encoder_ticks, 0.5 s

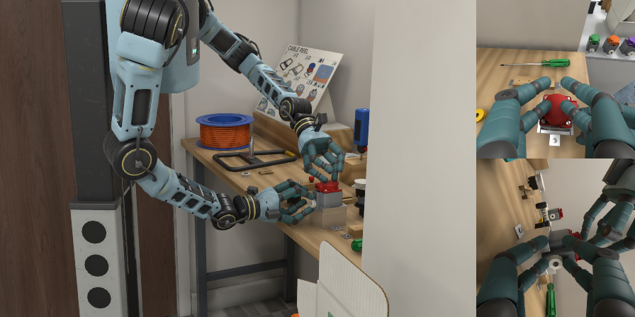R joints -19 -6 -34 68 12 38 -14, 379 60 63, 92 40 0, 7 -16 98, 17, tips 19 -17 131, 19 16 131, -19 18 131, -19 -18 131. L joints 42 55 -82 108 -116 14 -104, 441 61 135, 39 -73 -57, -88 -47 0, 11, tips 19 14 131, 19 -14 131, -19 -13 131, -19 15 131. Torso joints 829. Base. Camera 293 -1351 575, -6 96 -28, 100 6 -1
1833,1981,1664,2819,2182,2478,1883,17,19,-17,131,19,16,131,-19,18,131,-19,-18,131,2522,2676,1110,3282,731,2207,869,11,19,14,131,19,-14,131,-19,-13,131,-19,15,131,829,0,0,2048

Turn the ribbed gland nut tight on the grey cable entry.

1833,1970,1678,2814,2159,2474,1824,0,19,-4,126,19,-5,122,-19,-7,121,-19,5,121,2522,2672,1105,3274,733,2206,864,12,18,14,131,19,-14,131,-19,-15,132,-19,19,134,828,0,0,2048
